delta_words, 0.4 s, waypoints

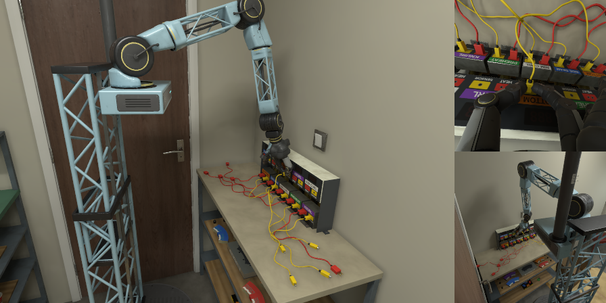R 291 549 1256, 33 93 16, -44 0 90, 7, tips 0 -18 175, 30 125 156, 0 12 177, -30 124 157. Base. Camera 737, 1 34 94, 100 -2 0

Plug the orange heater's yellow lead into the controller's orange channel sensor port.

R left 4 near 1 cw 1 close 7t500523489i500500500m500467481r500500500 B500500500
